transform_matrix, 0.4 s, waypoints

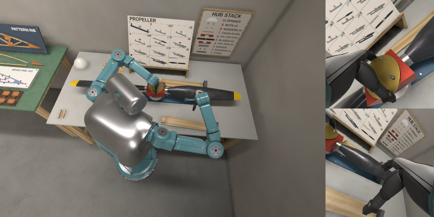R 451 -289 293, 0 0 -100, 97 26 0, 96, tips 15 -22 118, 21 115 118, 4 117 120. L 469 54 169, -5 -5 -100, -86 -50 6, 96, tips 15 17 120, 21 -116 117, 4 -115 121. Base. Camera -155 -367 1199, 42 23 -88, 55 -83 4
right matrix: -0.260 0.966 0.001 0.451 0.966 0.260 0.002 -0.289 0.002 0.001 -1.000 0.293; gripper: 0.096; thumb: 0.015 -0.022 0.118; index: 0.021 0.115 0.118; middle: 0.004 0.117 0.120
left matrix: 0.501 -0.864 -0.046 0.469 -0.865 -0.499 -0.049 0.054 0.019 0.064 -0.998 0.169; gripper: 0.096; thumb: 0.015 0.017 0.120; index: 0.021 -0.116 0.117; middle: 0.004 -0.115 0.121
base: 0.000 0.000 0.000

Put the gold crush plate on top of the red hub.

right matrix: -0.260 0.966 0.001 0.451 0.966 0.260 0.003 -0.289 0.002 0.002 -1.000 0.293; thumb: 0.015 -0.023 0.118
left matrix: 0.500 -0.865 -0.042 0.469 -0.866 -0.499 -0.043 0.054 0.016 0.057 -0.998 0.168; thumb: 0.015 0.019 0.119; index: 0.021 -0.119 0.115; middle: 0.004 -0.117 0.119
